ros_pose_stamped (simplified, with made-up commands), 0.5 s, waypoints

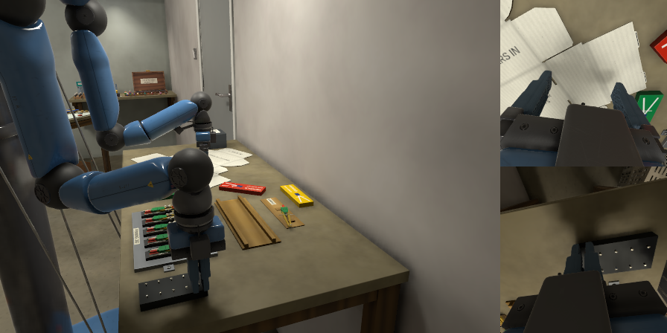R 388 -387 32, 0 0 -100, -98 -21 0, 8. L 400 287 57, 0 0 -100, 0 -100 0, 94. Base. Camera 420 -941 441, 11 94 -31, 99 -13 -2
right_pose: {position: {x: 0.3880, y: -0.3867, z: 0.0325}, orientation: {x: -0.777, y: 0.629, z: -0.001, w: 0.002}}
right_gripper: {position: 0.0083}
left_pose: {position: {x: 0.3996, y: 0.2866, z: 0.0572}, orientation: {x: -1.000, y: 0.000, z: 0.000, w: 0.000}}
left_gripper: {position: 0.0940}
base: {forward: 0.0000, left: 0.0000, turn_left: 0.000}

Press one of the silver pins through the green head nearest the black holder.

right_pose: {position: {x: 0.3882, y: -0.3863, z: 0.0328}, orientation: {x: -0.781, y: 0.625, z: -0.001, w: 0.002}}
right_gripper: {position: 0.0003}
base: {forward: 0.0000, left: 0.0004, turn_left: 0.000}
